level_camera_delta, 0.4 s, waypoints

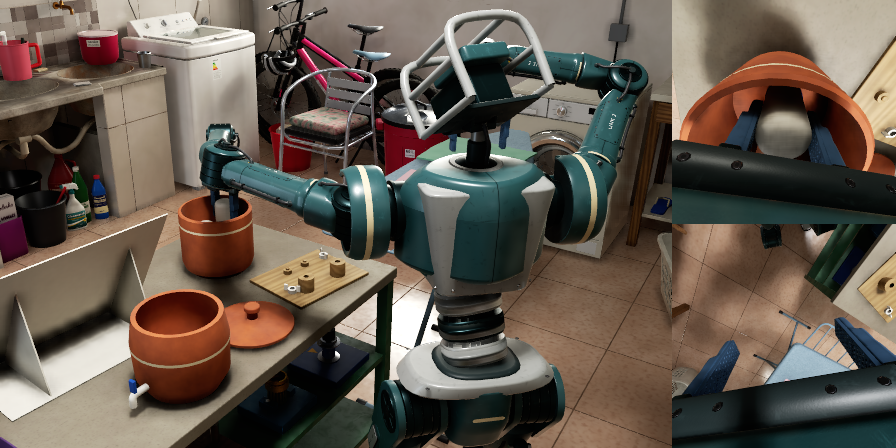R 332 506 1561, 0 100 0, -99 0 -16, 110. L -285 730 1668, -1 100 -2, 83 0 -56, 49. Base. Camera 865, 0 41 91, 100 0 0

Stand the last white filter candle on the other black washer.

R500500500 L500505499500500500491 B500500500
